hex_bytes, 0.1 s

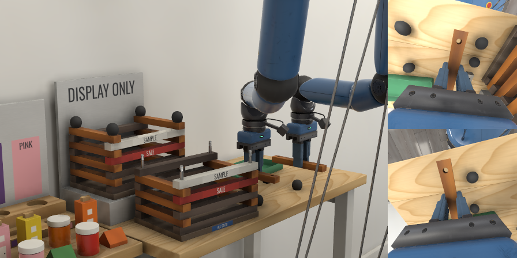R 319 457 1782, 0 100 1, -69 1 -73, 23. L 165 457 1668, 0 100 0, -68 0 -74, 23. Base. Camera 1323, 0 19 98, 100 1 0

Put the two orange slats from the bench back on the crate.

7FA90D6D77F380A820FEE80A87C6D8800800800FFF800800800
